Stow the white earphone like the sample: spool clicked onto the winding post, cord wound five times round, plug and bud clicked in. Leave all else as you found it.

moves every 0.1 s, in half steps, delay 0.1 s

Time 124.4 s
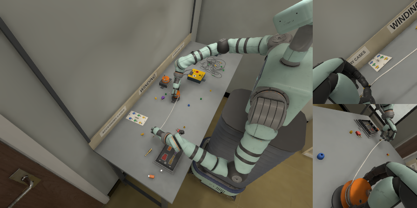C550 R524713451500600502466502406047t513510605i518569605m503568606e598649489 L489715372476591533577538450000t514469591i516455592m505463557e580693311

hold
R503494497500498500500 L504496501
hold
hold
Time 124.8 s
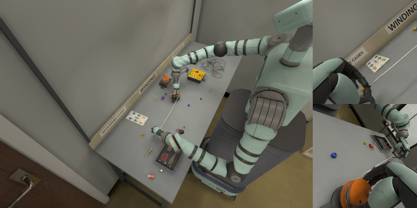C550 R524713451500600501489501401047t513509605i518568605m503568605e594650484 L489716373478591534577538448000t514469591i516455592m505463557e580693311

hold
hold
L500496500
hold
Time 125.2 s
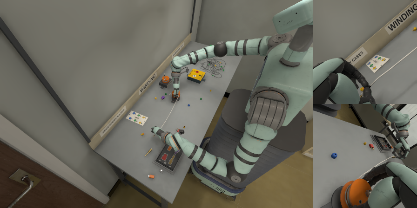C550 R524713451500600501489501401047t513509605i518568605m503568605e594650484 L489716373478591534577538449000t514469591i516455592m505463557e580693311

hold
R502496499500496500500
R502496499500476500500 L503498503502502499500
R501496497499458498500 L506500506501502497500
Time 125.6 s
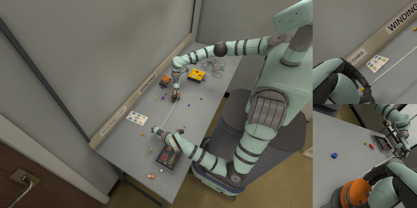C550 R524713451500600501490501400047t513509605i518568605m503568605e593650484 L489716373478591534577538449000t514469591i516455592m505463557e580693311

R501496497499470498500t500503500i500501500m500501500 L504500505501502497500
R501496497500488500500t500498500i500504500m500505500
Rt500495500i500507500m500507500
Rt500494500m501507500
